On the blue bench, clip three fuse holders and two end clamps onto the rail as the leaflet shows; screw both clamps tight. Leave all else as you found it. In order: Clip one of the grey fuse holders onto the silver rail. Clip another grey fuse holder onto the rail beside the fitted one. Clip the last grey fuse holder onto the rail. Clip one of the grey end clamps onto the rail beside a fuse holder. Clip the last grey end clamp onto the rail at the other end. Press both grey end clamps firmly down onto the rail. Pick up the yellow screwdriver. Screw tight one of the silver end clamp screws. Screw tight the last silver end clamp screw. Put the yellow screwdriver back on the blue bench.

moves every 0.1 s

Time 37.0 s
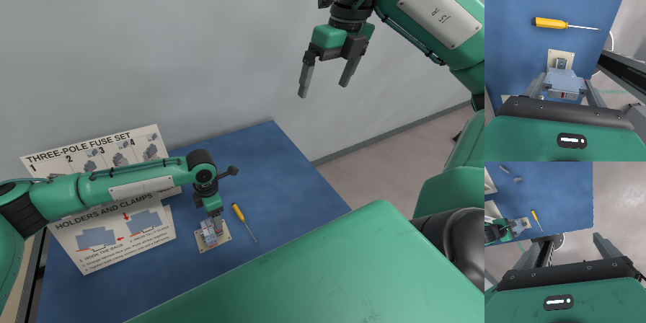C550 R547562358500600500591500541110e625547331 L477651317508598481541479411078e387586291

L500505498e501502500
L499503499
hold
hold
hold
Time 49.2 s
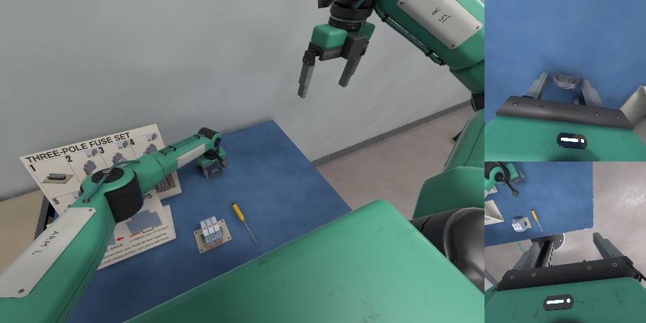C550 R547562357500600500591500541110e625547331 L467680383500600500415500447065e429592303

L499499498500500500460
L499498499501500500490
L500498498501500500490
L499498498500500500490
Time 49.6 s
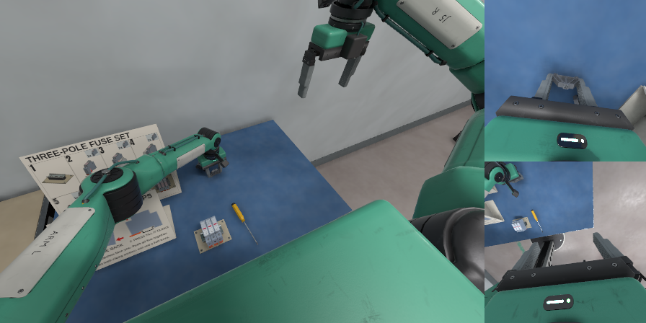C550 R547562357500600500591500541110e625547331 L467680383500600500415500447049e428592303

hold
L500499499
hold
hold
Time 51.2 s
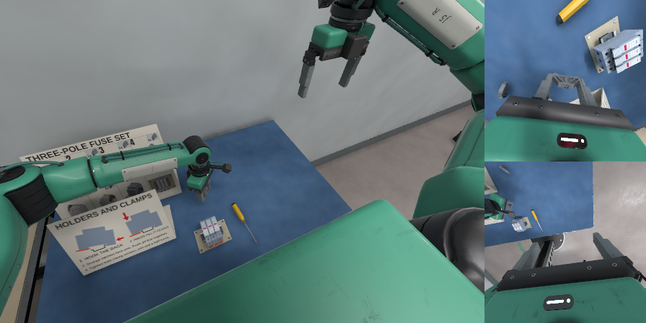C550 R547562357500600500591500541110e625547331 L463658341498599489480489403049e390580294

L494483437494465500500
L495484438494465500500
L496486441494467499500
L497497457496477499500e480505481
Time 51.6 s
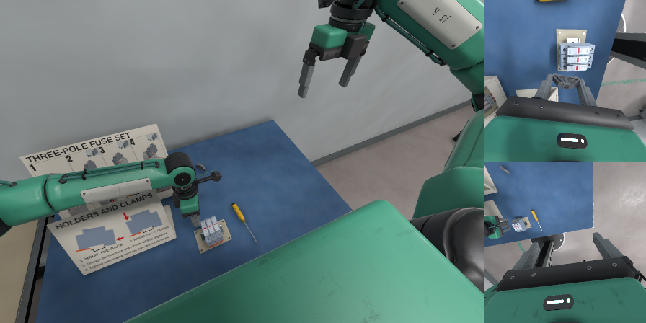C550 R547562358500600500591500541110e626547331 L461652315506598483530482406049e375581283

L499507476497487499500
L500510490
L500507496
L499503499
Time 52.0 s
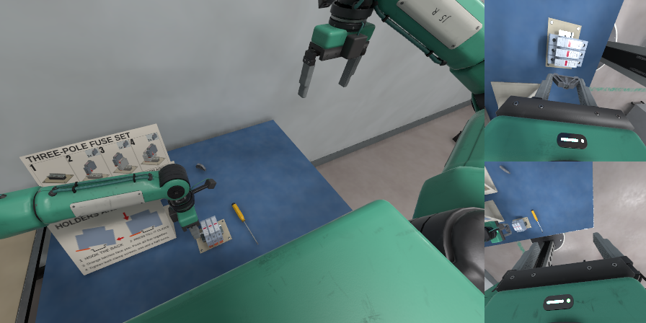C550 R548562358500600500591500541110e626547331 L461655309509598481540479411049e373583280

L499501499
hold
hold
hold
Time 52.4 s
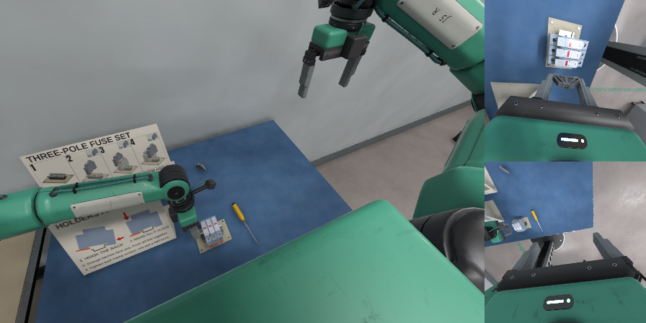C550 R547562358500600500591500541110e626547331 L461655309509598481540479411049e373583280

L501502499
L502507500
L502516500
L502523500
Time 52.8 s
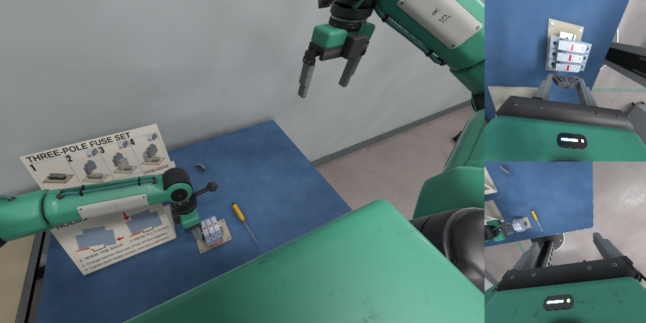C550 R547562358500600500591500541110e625547331 L462659309509598481540479411049e374585281

L501528500
L501529500
L500522499
L501514499
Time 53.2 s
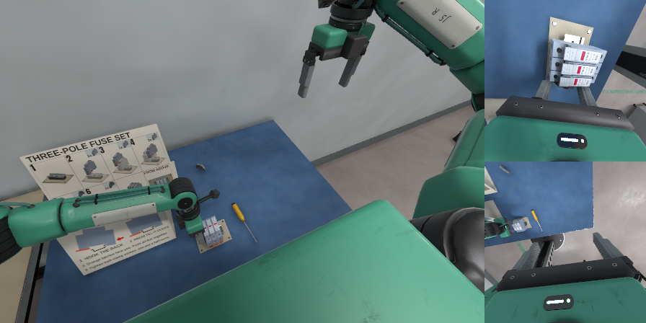C550 R547562358500600500591500541110e625547331 L462671310509598481540479411049e377592280

L501508498
L502506497
L502503496
L502501494501500500500
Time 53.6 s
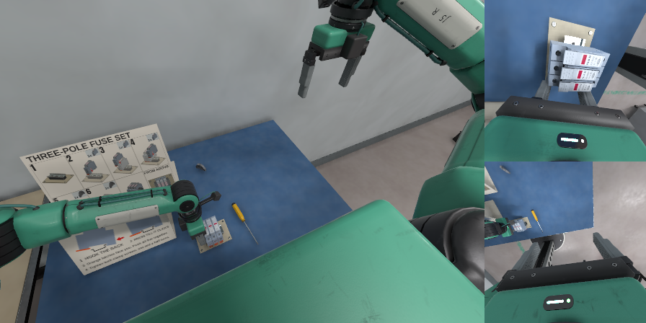C550 R547562358500600500591500541110e626547331 L463673309509598482541480411049e377593280

L502501494503500501500
L501501496505500503500e502497503
L500501497505500502500e502496503
L500501497503500501500
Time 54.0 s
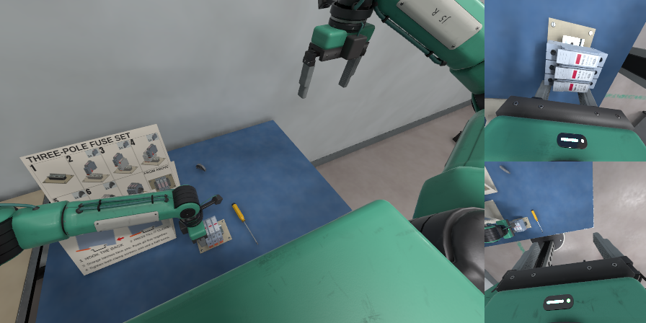C550 R547562358500600500591500541110e626547331 L463674309506599489541487410049e377592280

hold
hold
L500500498500500500500
L500499498500500500514
L499499498500500500508
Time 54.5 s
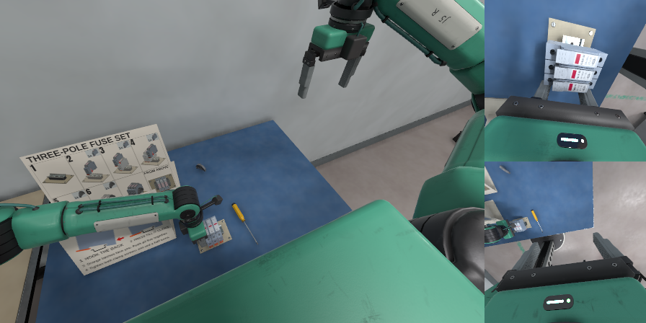C550 R547562358500600500591500541110e626547331 L463674309506599490541489410061e377592280

L499499499
hold
L500498500
L499490501503500502500
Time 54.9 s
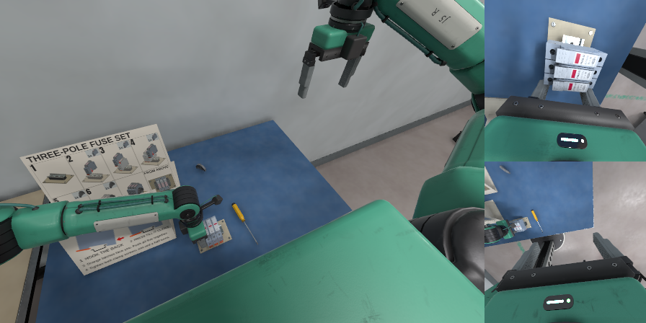C550 R547562358500600500591500541110e626547331 L463673309505599490542489410057e377592280

L498482501506500504500
L499479500507500504500
L500481499507500503500
L500488499
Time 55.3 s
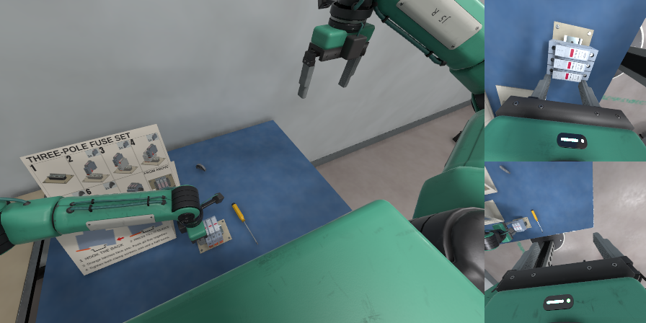C550 R547562358500600500591500541110e625547331 L463665309500600500542500409057e377588282

hold
hold
L500500499500500500460
L500500498500500500460
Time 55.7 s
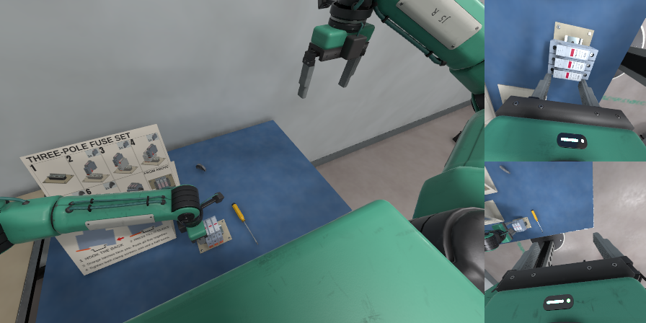C550 R547562358500600500591500541110e626547331 L463665310500600500542500409056e377587282

L500499498500500500460
hold
hold
hold
L499500499
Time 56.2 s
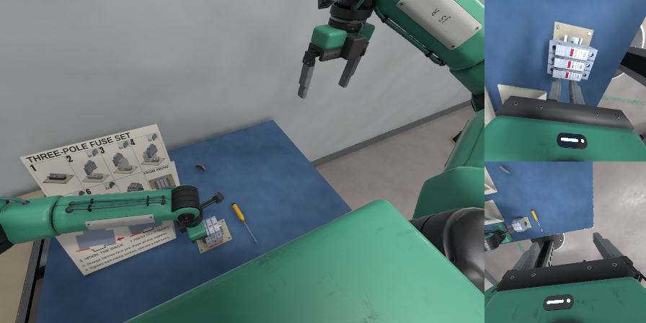C550 R547562358500600500591500541110e626547331 L463665309500600500542500409016e377587282

L500503498
L500506498
L500506498
L500506497
